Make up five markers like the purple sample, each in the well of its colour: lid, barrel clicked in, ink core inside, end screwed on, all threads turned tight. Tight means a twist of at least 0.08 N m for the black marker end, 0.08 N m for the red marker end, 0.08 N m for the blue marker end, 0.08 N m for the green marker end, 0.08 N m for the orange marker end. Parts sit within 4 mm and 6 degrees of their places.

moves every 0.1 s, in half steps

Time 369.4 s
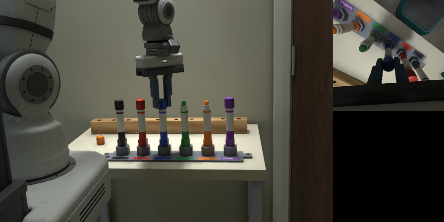C513 R494559500501600500408501460022e454434450

R500514500500628500500
R500512500500624500500
R500512500500602500500
R500512500500574500500
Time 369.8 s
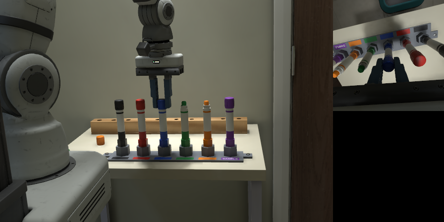C513 R494559500501600501406500534021e454434450

R500512500500540500500
R500512500500518500500
hold
hold
R500508500
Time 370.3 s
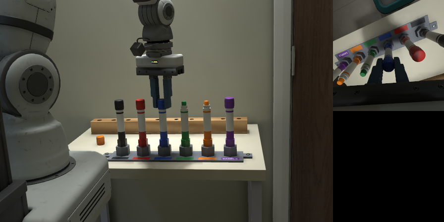C513 R494559500501600501411500545021e454434450

R500502500500500500511
hold
hold
hold
